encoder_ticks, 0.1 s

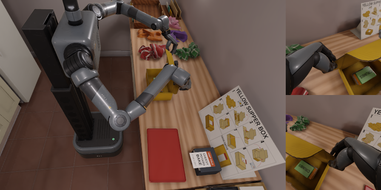R joints 32 45 -26 108 63 -75 50, 592 -122 1011, -27 47 -84, 96 12 -24, 19, tips 17 30 123, 25 66 124, 6 66 124, -14 68 121. L joints 45 70 -48 110 80 -52 52, 595 168 1012, -22 -48 -85, -98 10 20, 0, tips 16 -38 123, 24 -52 124, 6 -53 123, -13 -52 121. Torso joints 708. Base. Camera 278 -780 1743, 10 62 -78, 99 -9 6
2418,2563,1750,3271,2766,1199,2613,19,17,30,123,25,66,124,6,66,124,-14,68,121,2555,2849,1502,3299,2958,1460,2643,0,16,-38,123,24,-52,124,6,-53,123,-13,-52,121,708,0,0,2048

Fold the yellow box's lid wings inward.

2417,2563,1750,3272,2766,1199,2613,16,17,32,124,25,64,124,6,61,124,-14,64,121,2556,2849,1502,3299,2959,1458,2644,0,20,-65,110,23,-38,117,6,-46,120,-13,-47,119,708,0,0,2048
